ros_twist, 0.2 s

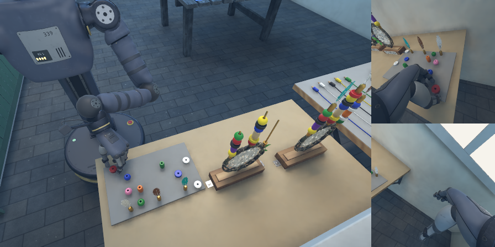R 540 -220 1035, 0 0 -100, 100 0 0, 96, tips 15 -12 123, 21 106 124, 4 106 125, -13 107 122, -28 104 102. L 528 83 746, 21 -27 -94, -79 -61 0, 21, tips 15 -22 124, 16 -72 125, 6 -43 74, -10 -40 66, -22 -39 59. Base. Camera 907 179 1362, -57 27 -77, 41 91 2

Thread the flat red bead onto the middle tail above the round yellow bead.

right_twist: {linear: {x: 0.000, y: 0.000, z: 0.000}, angular: {x: 0.00, y: 0.00, z: 0.00}}
right_gripper: {position: 0.096}
right_thumb: {thumb_x: 0.000, thumb_y: 0.000, thumb_z: 0.000}
right_index: {index_x: 0.000, index_y: 0.000, index_z: 0.000}
right_middle: {middle_x: 0.000, middle_y: 0.000, middle_z: 0.000}
right_ring: {ring_x: 0.000, ring_y: 0.000, ring_z: 0.000}
right_little: {little_x: 0.000, little_y: 0.000, little_z: 0.000}
left_twist: {linear: {x: 0.001, y: 0.001, z: -0.016}, angular: {x: 0.00, y: 0.00, z: 0.00}}
left_gripper: {position: 0.014}
left_thumb: {thumb_x: 0.000, thumb_y: -0.013, thumb_z: 0.000}
left_index: {index_x: 0.000, index_y: 0.010, index_z: 0.000}
left_middle: {middle_x: 0.000, middle_y: 0.000, middle_z: 0.000}
left_ring: {ring_x: 0.000, ring_y: 0.000, ring_z: 0.000}
left_little: {little_x: 0.000, little_y: 0.000, little_z: 0.000}
cmd_vel: {linear: {x: 0.000, y: 0.000}, angular: {z: 0.00}}
